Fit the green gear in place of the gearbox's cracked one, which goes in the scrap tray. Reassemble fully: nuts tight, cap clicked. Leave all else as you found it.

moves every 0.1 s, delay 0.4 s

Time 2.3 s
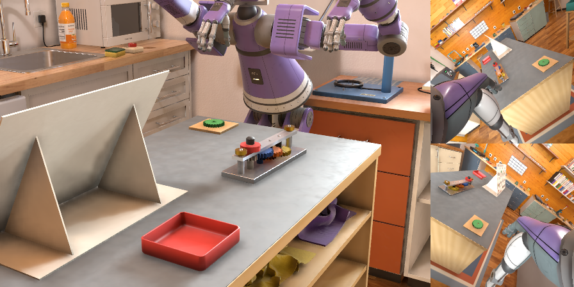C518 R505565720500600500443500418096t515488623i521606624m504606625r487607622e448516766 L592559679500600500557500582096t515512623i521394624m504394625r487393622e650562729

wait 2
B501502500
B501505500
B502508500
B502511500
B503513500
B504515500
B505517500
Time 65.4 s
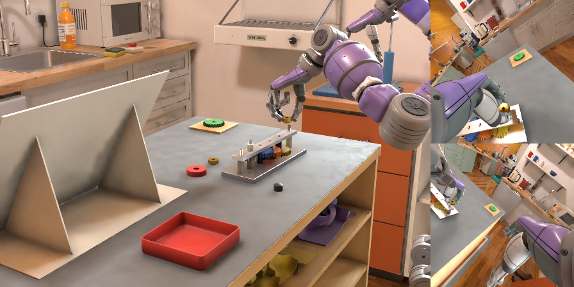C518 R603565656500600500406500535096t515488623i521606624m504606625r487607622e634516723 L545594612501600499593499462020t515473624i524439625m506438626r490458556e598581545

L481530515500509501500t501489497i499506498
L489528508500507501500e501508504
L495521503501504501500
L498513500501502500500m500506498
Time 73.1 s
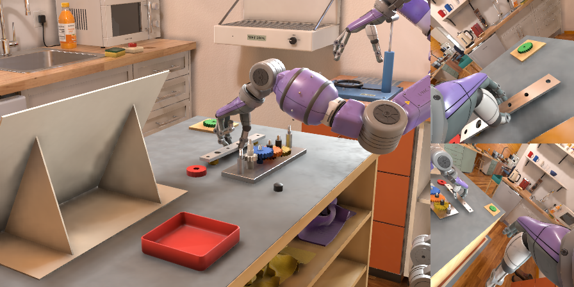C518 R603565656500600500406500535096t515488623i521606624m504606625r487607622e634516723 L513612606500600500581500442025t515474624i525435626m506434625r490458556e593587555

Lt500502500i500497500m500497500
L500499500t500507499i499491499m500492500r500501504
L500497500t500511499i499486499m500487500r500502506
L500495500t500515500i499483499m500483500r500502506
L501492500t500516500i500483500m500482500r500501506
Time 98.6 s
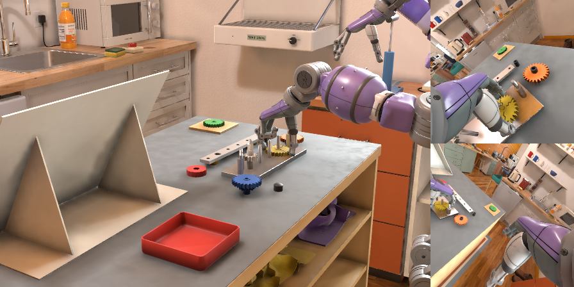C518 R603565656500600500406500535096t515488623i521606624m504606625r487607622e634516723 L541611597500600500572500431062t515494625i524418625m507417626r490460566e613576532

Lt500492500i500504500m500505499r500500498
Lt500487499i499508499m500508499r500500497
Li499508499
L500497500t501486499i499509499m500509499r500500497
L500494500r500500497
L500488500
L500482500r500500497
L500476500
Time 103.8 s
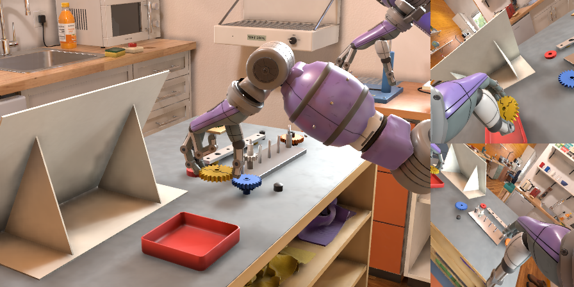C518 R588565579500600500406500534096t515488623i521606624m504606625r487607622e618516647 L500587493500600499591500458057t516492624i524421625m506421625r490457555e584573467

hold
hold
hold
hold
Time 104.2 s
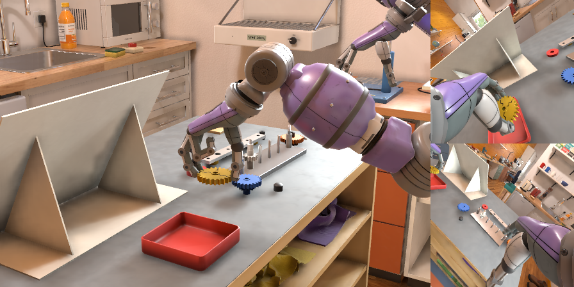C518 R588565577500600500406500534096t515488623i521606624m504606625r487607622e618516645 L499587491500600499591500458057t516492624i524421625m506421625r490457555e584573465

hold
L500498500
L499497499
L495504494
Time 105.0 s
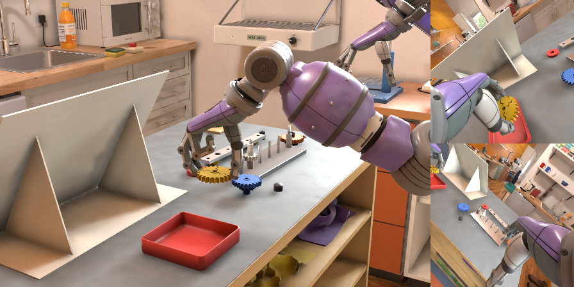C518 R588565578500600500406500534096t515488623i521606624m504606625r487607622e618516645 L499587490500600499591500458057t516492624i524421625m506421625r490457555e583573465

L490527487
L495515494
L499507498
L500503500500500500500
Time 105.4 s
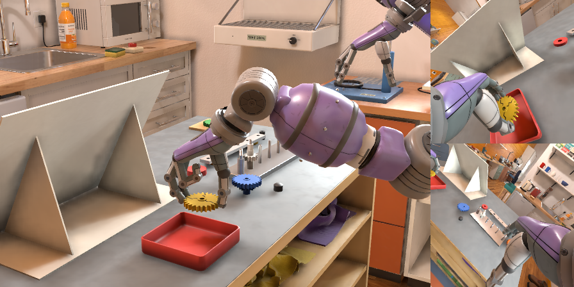C518 R588565578500600500406500534096t515488623i521606624m504606625r487607622e618516645 L492600481500600499591499458057t516492624i524421625m506421625r490457555e582576468

L500501500
hold
L500500500
hold
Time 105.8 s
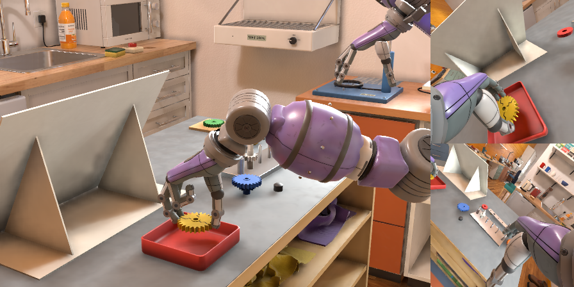C518 R588565578500600500406500534096t515488623i521606624m504606625r487607622e618516645 L491604480500600499591500458057t516492624i524421625m506421625r490457555e582577468

hold
L498506501
L496513501
L495516501
L496515501
L498512502t499485499i498508499m501506499
L499509501
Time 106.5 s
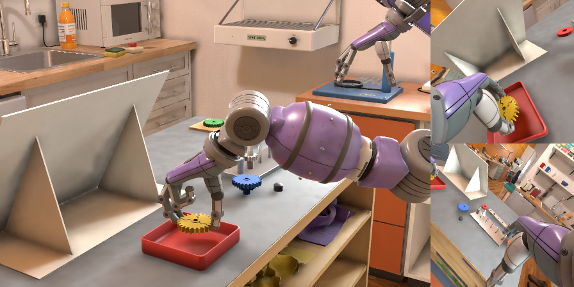C518 R588565578500600500406500534096t515488623i521606624m504606625r487607622e618516645 L490606480500600499591500458057t516492624i524421625m506421625r490457555e582578469

L500506500
L500504500
hold
Lt502485499
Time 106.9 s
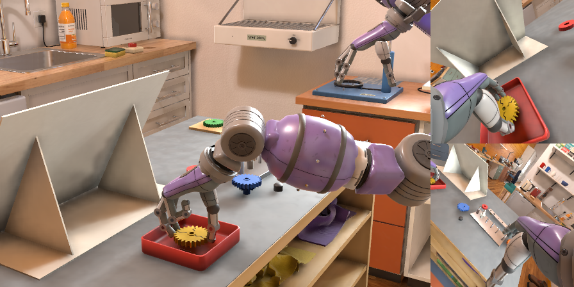C518 R588565578500600500406500534096t515488623i521606624m504606625r487607622e618516645 L489612481500600499591500458057t515492624i524421625m506420625r490457555e581580470

hold
hold
L500501499t500493500i499504500m500504500
L500502499t499500500i500501500m500500501
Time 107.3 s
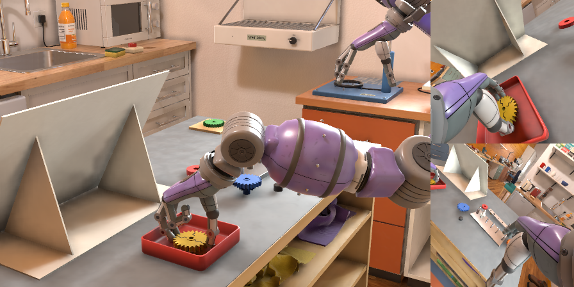C518 R588565578500600500406500534096t515488623i521606624m504606625r487607622e618516645 L489613481500600499591500458057t514492624i524421625m507420625r490457555e582580470

Lt499501500i500499500m500499500
Lt499501500i500498500m500498499
Lt500501500i500497500m500498499
L500499500t500502500i500497500m500497500
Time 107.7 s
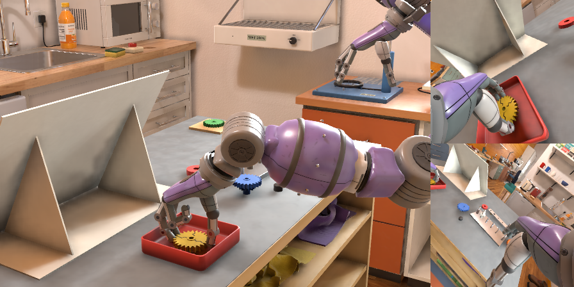C518 R588565578500600500406500534096t515488623i521606624m504606625r487607622e618516645 L489614480500600499591500458058t515493624i524420625m507420626r490457555e582581470

L500496500t500506500i500491500m500492500r500501504
L500492500t501504500r500503506
L500485500t501501500r500503507
L501479503t501498500i500499500r500501506
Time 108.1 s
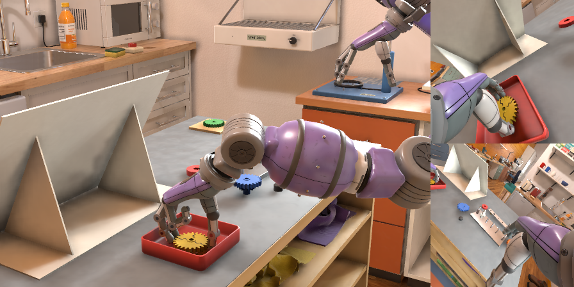C518 R588565578500600500406500534096t515488623i521606624m504606625r487607622e618516645 L489614480500600499591500458062t514495624i524418626m506417625r490457555e582581470

L502477514r500500504
L503479528r500499503
L504482540
L505485548r500500501
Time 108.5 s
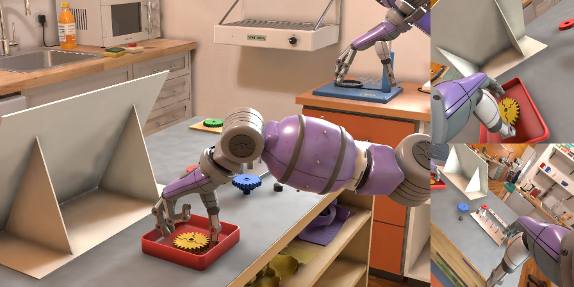C518 R588565578500600500406500534096t515488623i521606624m504606625r487607622e618516645 L489609481500600499591500458074t515498624i524410626m507410625r490460562e581578470

L506487550
L506487550e491500512
L506486551501501500500e489499515
L506486552e487499519
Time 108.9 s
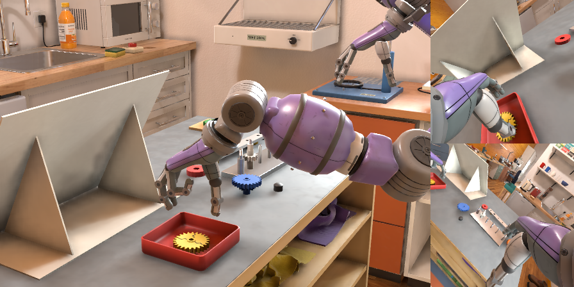C518 R588565578500600500406500534096t515488623i521606624m504606625r487607622e618516645 L491600494500600499591500458072t515497624i524410626m507410625r490459566e579578472

L506488551e486499522
L506487550
L506487550
L505488546
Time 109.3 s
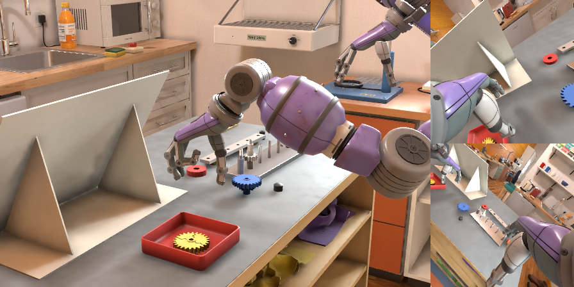C518 R588565578500600500406500534096t515488623i521606624m504606625r487607622e618516645 L493594516500600500591500458072t515497624i524410626m507410625r490460566e575579479

L504490538
L503493527
L502497514
hold
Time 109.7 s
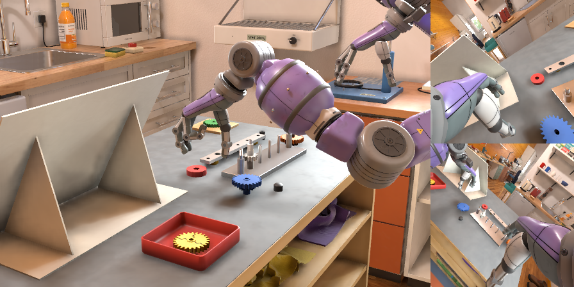C518 R588565578500600500406500534096t515488623i521606624m504606625r487607622e618516645 L496589537500600500591500458072t515497624i524410626m507410625r490460566e569578490

hold
hold
B500499500
B501496500
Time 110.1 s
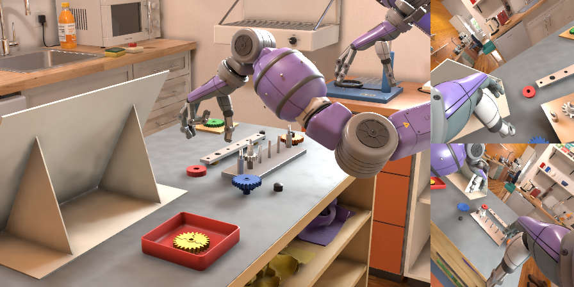C518 R588565578500600500406500534096t515488623i521606624m504606625r487607622e618516645 L497587547500600500591500458072t515497624i524410626m507410625r490460566e567577495

B501492500
B502488500
B503485500
B503481500
B504477500
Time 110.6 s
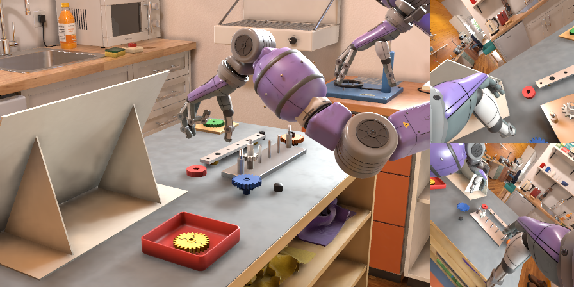C518 R588565578500600500406500534096t515488623i521606624m504606625r487607622e618516646 L498587548500600500591500458072t515497624i524410626m506410625r490460566e567577496

B504474500
B505472501
B505469501
B506467500
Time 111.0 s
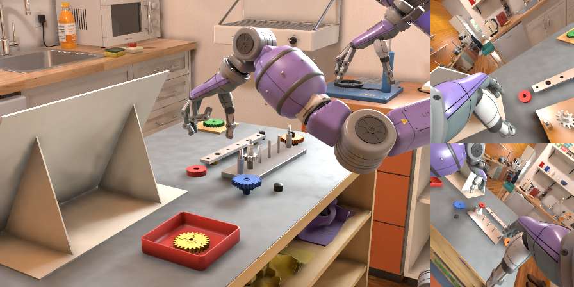C518 R589565585500600500406500534096t515488623i521606624m504606625r487607622e619516654 L499587555500600500591500458072t515497624i524410626m506410625r490460566e569577504

B506465500
B506463500
B506461500
B507462500
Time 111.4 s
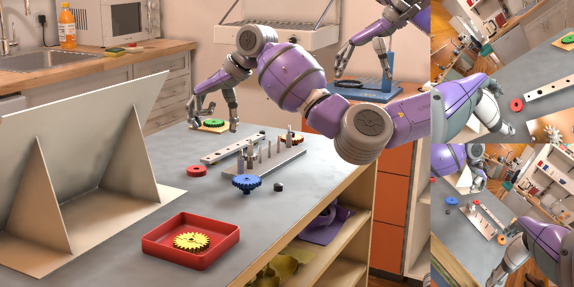C518 R592565598500600500406500533096t515488623i521606624m504606625r487607622e621516667 L501587567500600500591500458072t515497624i524410626m507410625r490460566e571577517

B507462501
B507461501
B506462500
B506463500
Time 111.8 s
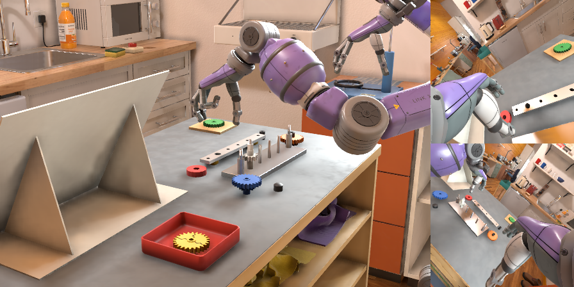C518 R595565615500600500406500533096t515488623i521606624m504606625r487607622e624516683 L504587584500600500591500458072t515497624i524410626m507410625r490460566e574577533

B506465500
B506467500
B505469500
B505471501
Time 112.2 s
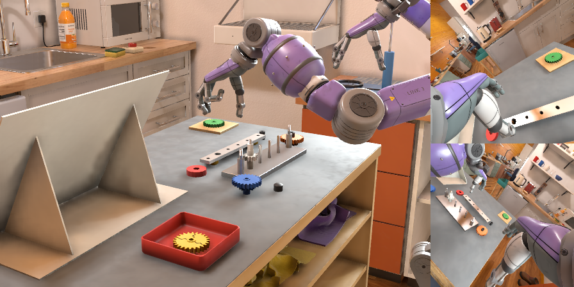C518 R597565631500600500406500533096t515488623i521606624m504606625r487607622e627516700 L507587600500600500591500458072t515497624i524410626m507410625r490460566e577577550

B504474501
B504477500
B504480500
B503484500
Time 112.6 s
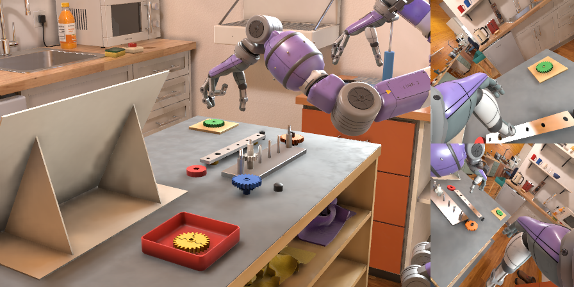C518 R600565645500600500406500533096t515488623i521606624m504606625r487607622e629516714 L509587614500600500591500458072t515497624i524410626m507410625r490460566e579577563

B502488500
B501492500
hold
hold
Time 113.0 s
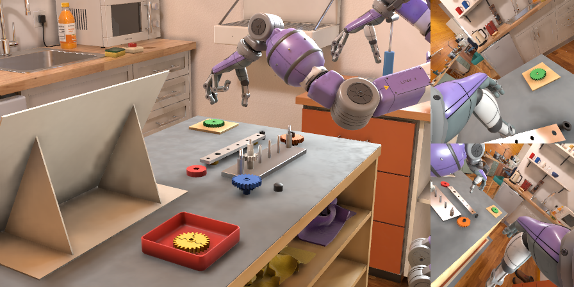C518 R601565655500600500406500533096t515488623i521606624m504606625r487607622e631516722 L511587624500600500591500458072t515497624i524410626m507410625r490460566e581577572

hold
hold
hold
L497504511t500503500i500496500m500496500
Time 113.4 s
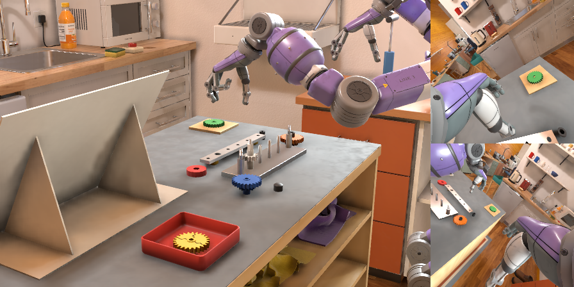C518 R602565657500600500406500533096t515488623i521606624m504606625r487607622e631516724 L511587627500600500591500458072t515497624i524410626m507410625r490460566e581577574

L493509522t500507500i500492500m500492500
L490514536
L487517546
L485519551
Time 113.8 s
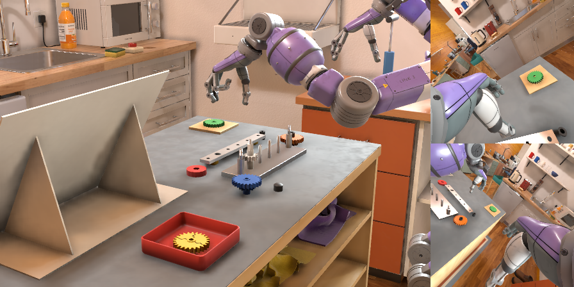C518 R602565657500600500406500533096t515488623i521606624m504606625r487607622e631516724 L511587627500600500591500458072t515497624i524410626m506410625r490460566e581577575

L485520552
L485521551
L486520547
L490520537
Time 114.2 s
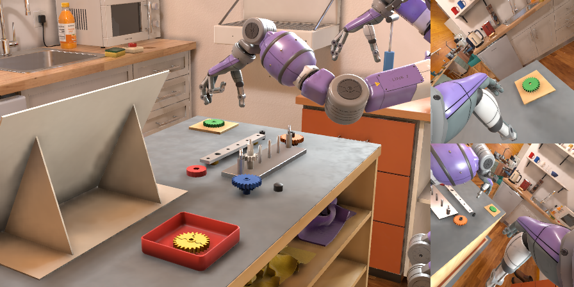C518 R602565657500600500406500533096t515488623i521606624m504606625r487607622e631516724 L507593643501600500591499458087t515504624i524402626m507402625r490460566e578577590

L493517523
L496512510
L498507503
L500504500
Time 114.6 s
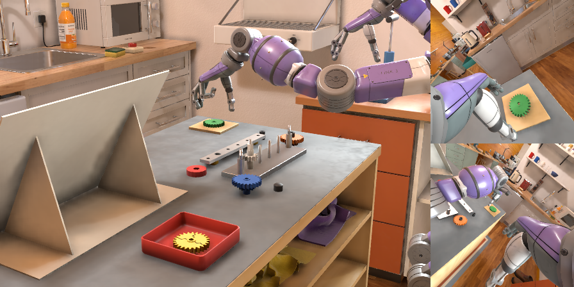C518 R602565657500600500406500533096t515488623i521606624m504606625r487607622e631516724 L501602664501600500591499458087t515504624i524402626m507402625r490460566e578574609

L500502500
hold
hold
hold
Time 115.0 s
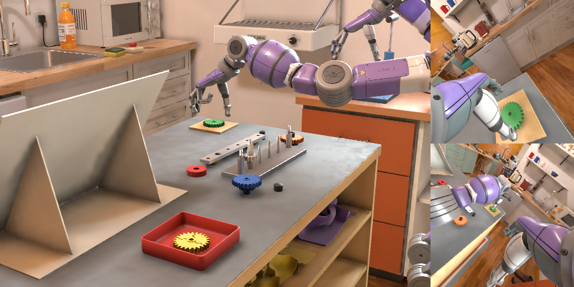C518 R602565657500600500406500533096t515488623i521606624m504606625r487607622e631516724 L499607668500600500591500458087t515504624i524402626m507402625r490460566e578575612

L502507499t500495500i500504500m500505500
L503513498
L503514498t500495500i500504500m500505500
L502511499t500496500i500504500m500505500
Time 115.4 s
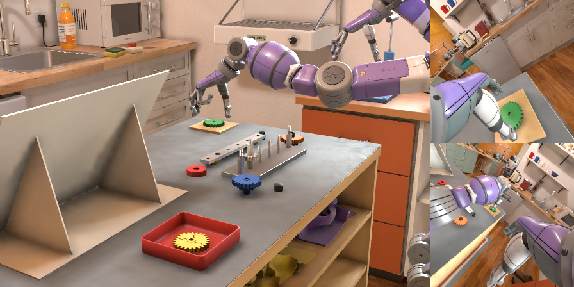C518 R602565657500600500406500533096t515488623i521606624m504606625r487607622e631516724 L499607668500600500591500458087t515504624i524402626m507402625r490460566e578575612

L501506499t500495500i500504500m500505500
L501504499i500504500m500505500
Lt500496500i500504500m500505500
Lt500496500i500504500m500505500
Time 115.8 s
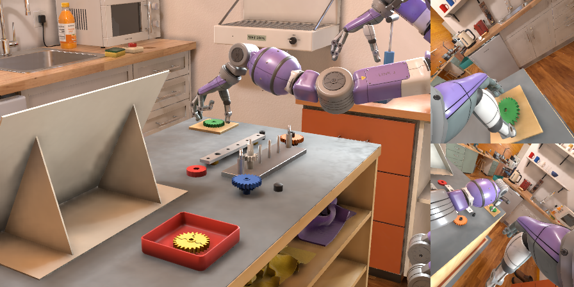C518 R602565657500600500406500533096t515488623i521606624m504606625r487607622e631516724 L501612668500600500591500458076t515498624i524407626m506408625r490460566e579579610

Lt500496500i500504500m500505500
Lt500496500i500504500m500505500
Lt500501500i500504500m500501500
Li500504500
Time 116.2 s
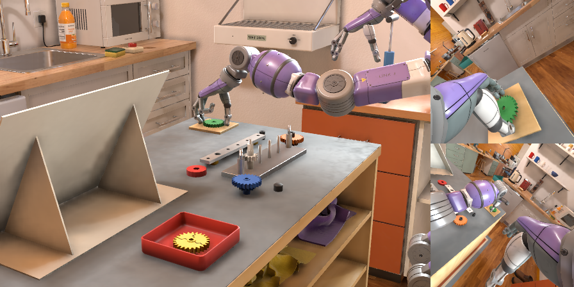C518 R602565657500600500406500533096t515488623i521606624m504606625r487607622e631516724 L501613667500600500591500458065t515493624i524413626m506415625r490460566e579580610

Li500504500m500499500
Li500505500
Lt500497500i500501500m500502500
Lt500491500i500503500m500505500r500500498
Lt500485499i499505499m500507499r500500497
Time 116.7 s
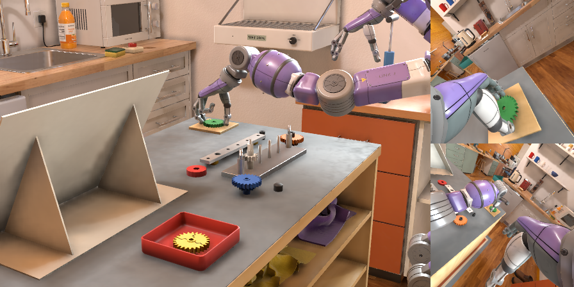C518 R602565657500600500406500533096t515488623i521606624m504606625r487607622e631516724 L501613667500600500591500458061t515493624i524418626m506416625r490460566e579580610

L500499500t501485499i499506499m500507499r500500497
L500497500t501484499i499509499m500508498r500500497
L500493500r500500497
L501491499r500500497
L505488491r500500497
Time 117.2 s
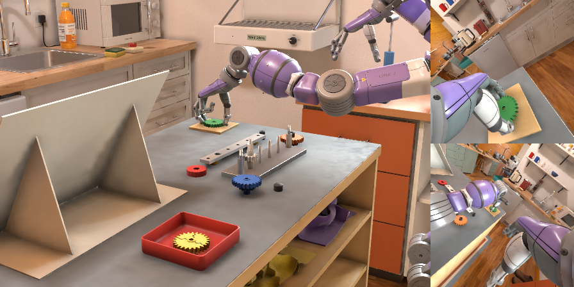C518 R602565657500600500406500533096t515488623i521606624m504606625r487607622e631516724 L501613667500600500591500458057t515491624i524419625m506418625r490460563e579580610

L510485482500502500500
L518486469500503500500r500499497e500509459
L525490459500504500500
L528492454500504499500
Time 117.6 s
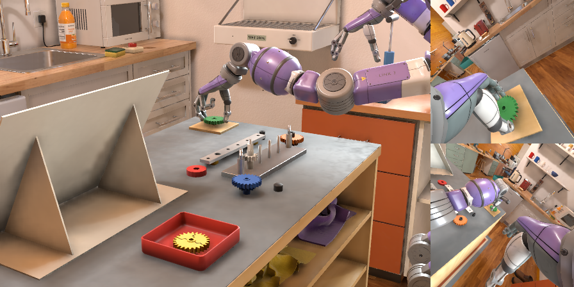C518 R602565657500600500406500533096t515488623i521606624m504606625r487607622e631516724 L502609666500600500591500458057t515491624i524419625m506419625r490460560e578579608

L529491452500504499500r500499499
L529492452500504499500
L529492452500504499500
L528492453500504498500m500507499r500499499
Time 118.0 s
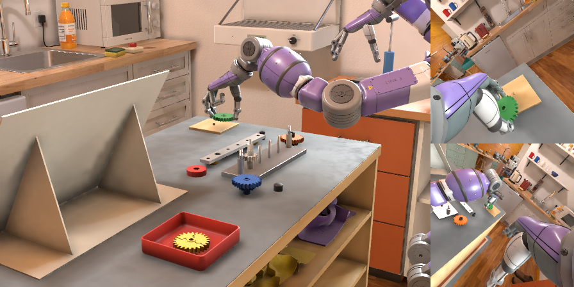C518 R602565657500600500406500533096t515488623i521606624m504606625r487607622e631516724 L511604650499600500589501454057t515491624i524419625m506419625r490459557e580584588

L528492453499504498500
L529492453499504499500
L529492453500504499500e530488452
L528492453500504499500
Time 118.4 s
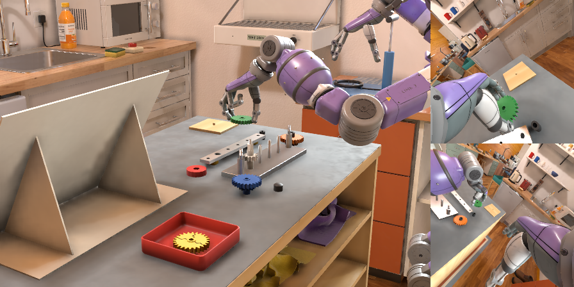C518 R602565657500600500406500533096t515488623i521606624m504606625r487607622e631516724 L523600630499600500586501449057t515491624i524419625m506419625r490458556e587587567

L526494455500504499500
L521500465500504499500
L514505477
L507507488
